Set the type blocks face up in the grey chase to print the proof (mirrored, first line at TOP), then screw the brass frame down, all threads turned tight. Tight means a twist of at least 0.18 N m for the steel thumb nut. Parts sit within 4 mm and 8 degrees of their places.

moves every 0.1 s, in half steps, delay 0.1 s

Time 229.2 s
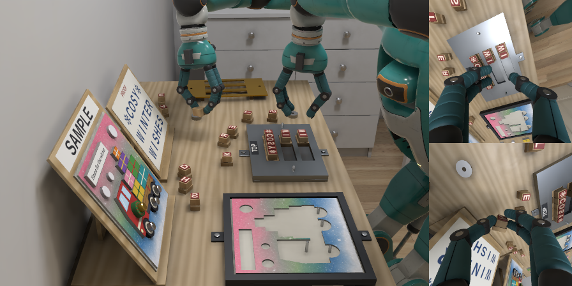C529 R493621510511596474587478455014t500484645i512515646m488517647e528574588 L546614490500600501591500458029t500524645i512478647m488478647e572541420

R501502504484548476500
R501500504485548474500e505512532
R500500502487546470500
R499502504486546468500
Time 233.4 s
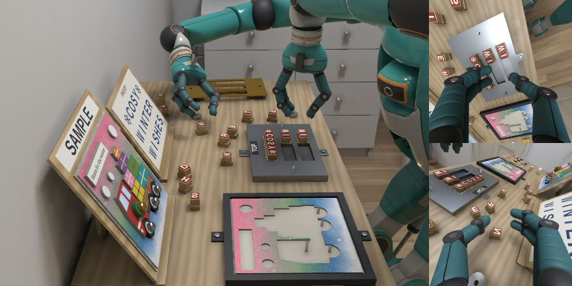C529 R494621512530553421419471450034t500474646i512525646m488525646e533590607 L546614490500600501591500458029t500524645i512478647m488478647e572541420

R501492496541500515500
R501496496543500515500
R501496496541500515500
R501498494541500517500
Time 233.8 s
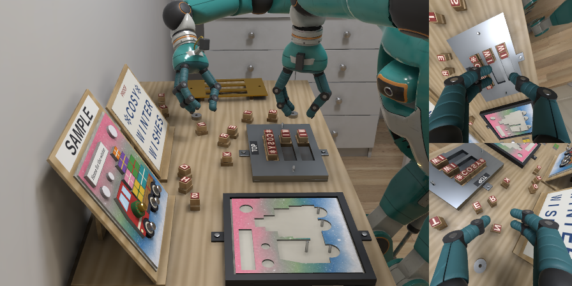C529 R494621511523578441422479442034t500474646i512525646m488525646e531578602 L546614490500600501591500458029t500524645i512478647m488478647e572541420

R501498494543500517500e491442459
R501496496543500517500
R501496496541500517500
R503500493541500515500
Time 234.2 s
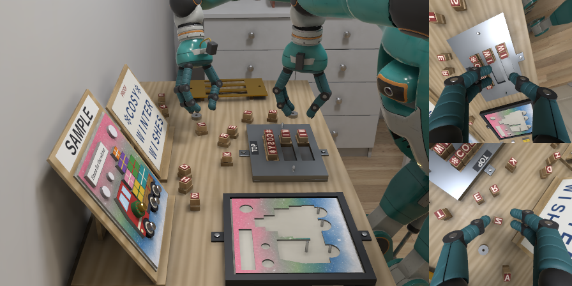C529 R494621511513593465424487437034t500474646i512525646m488525646e529567593 L546614490500600501591500458029t500524645i512478647m488478647e572541421

R501498494541500515500
R501498494541500515500
R501500496535500514500
R501500496524500510500
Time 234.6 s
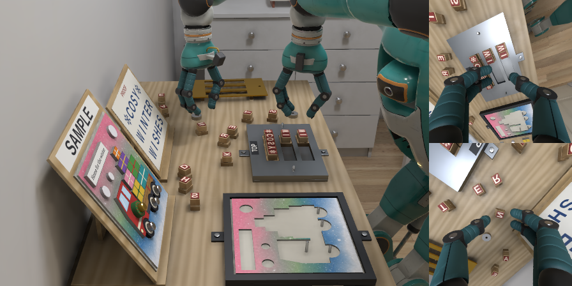C529 R494620511502600494424498435034t500474646i512525646m488525646e529560580 L546614490500600501591500458029t500524645i512478647m488478647e572541421

R502500498513500504500
hold
hold
hold
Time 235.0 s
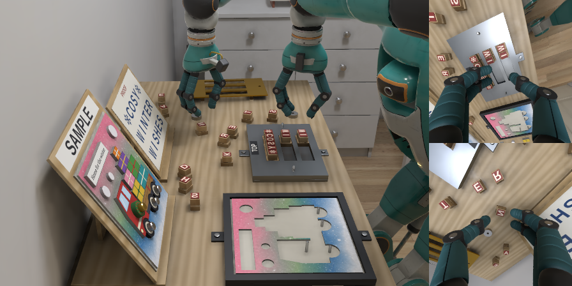C529 R494620511500600500424500435034t500474646i512525646m488525646e529560577 L546614490500600501591500458029t500524645i512478647m488478647e572541421

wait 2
R500486500500490500500t500503499i500499500e504484499 L497500492500488500500
R500474500500478500500t500509497i500495499m500495499e504482497 L495500485500472500500
R500478500500458500500t500504499i500499500m500499500e502492500 L492500475500454500500
R500492500500440500500t500508498i500494499m500494499e500502502 L488502467500438498500
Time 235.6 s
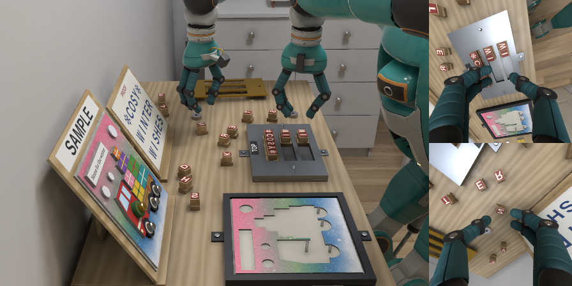C529 R494617511500600500433500426027t500479644i512523646m488523646e529557576 L545614488500600500596500472029t500524645i512478647m488478647e574540419

R498498500500426500500t500497501i500500501m500500501 L485500462500426498500
R498500500500418500500 L485500458500418500500
R498500500500416500500 L484500456500416500500
R498500500500414500500i500501500 L484500454500414500500e523492482
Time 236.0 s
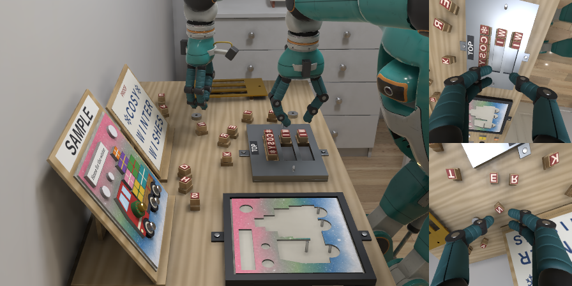C529 R493616511500600500483500402027t500478645i512522647m488522647e529559577 L542614479500600500596500528029t500524645i512478647m488478647e578540414

R498500498500416500500e499502496 L484500456500416498500e524488484
R498500500500416500500 L485498458500416500500
R498500500500414500500 L484498456500414500500
R498502500500414500500 L484502456500416500500
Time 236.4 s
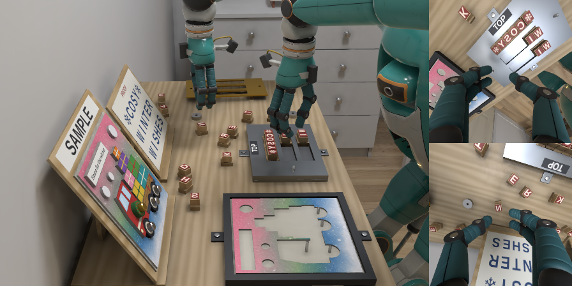C529 R493616511501600500545499411028t500477645i512522647m488523647e528561576 L538613470500600500560500580029t500524645i512478647m488478647e583538410

R498500500500416500500e500502498 L484502456500416500500e520494486
R500500500500416500500 L484500456500416500500e518494489
R500498498500416500500 L485498458500416500500e516496489
R498502498500416500500 L484500456500416498500e514498489
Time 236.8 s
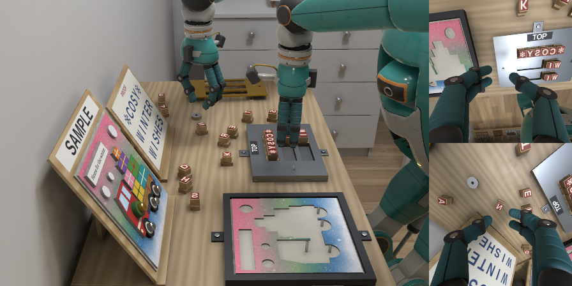C529 R493616511501600500592499462028t500477645i512522647m488523647e528561576 L535614459500600500493500600029t500524645i512478647m488478647e587538407

R498512500500426500500 L484500456502416498500e515496491
R500522502500442500500 L485502458500418500500
R500528500500464500500 L488500464500426500500
R500526500500486500500 L489498469500440500500
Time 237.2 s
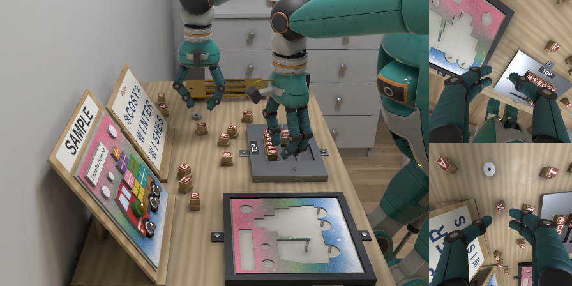C529 R493620511501600501600499503028t500477645i512522647m488523647e528564576 L532614451500600500442500582029t500524645i512478647m488478647e590538405

R500516500 L492500477500458500500
R500506500500500500500 L496500487500474500500
hold
L500500498
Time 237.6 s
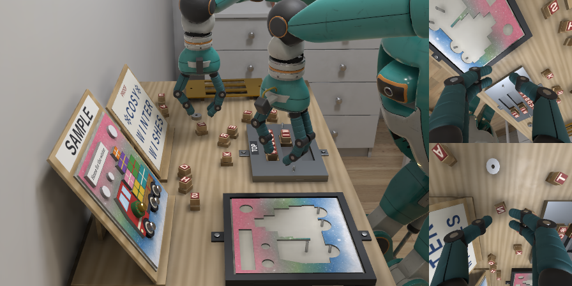C529 R493622511501600501600499506028t500477645i512522647m488523647e528565576 L530614447500600501422500563029t500524645i512478647m488478647e591538404

L500500500500500500500
hold
hold
R500514502
R498528502
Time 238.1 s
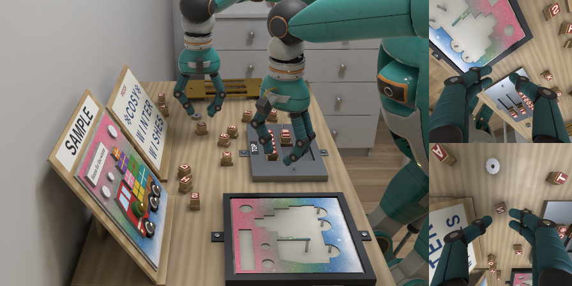C529 R493623511501600501600499506028t500477645i512522647m488523647e528566576 L530613446500600501422499562029t500524645i512478647m488478647e591538404

R498536502
R500534500
R502530500
R500522500
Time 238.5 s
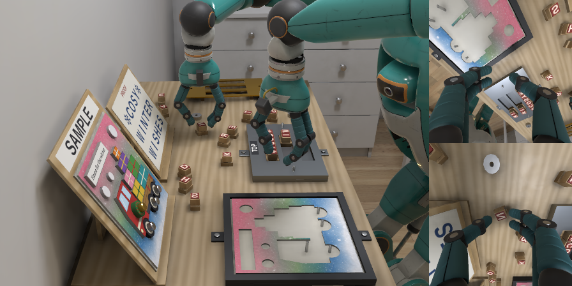C529 R493631511501600501600499506028t500477645i512522647m488523647e527570576 L530614447500600501422500563029t500524645i512478647m488478647e591538404

R500510500
hold
R500500500
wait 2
Rt500504500i500495500m500495500
hold
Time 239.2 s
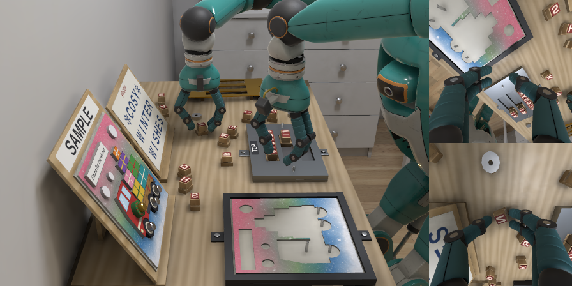C529 R493632511501600501600499506028t500477645i512522647m488522647e527571576 L530614447500600501422500563029t500524645i512478647m488478647e591538404

Rt500504500i500495500m500495500
Ri500499500m500499500
Rt500506498i500495498m500494498
Rt500502500i500498500m500498500
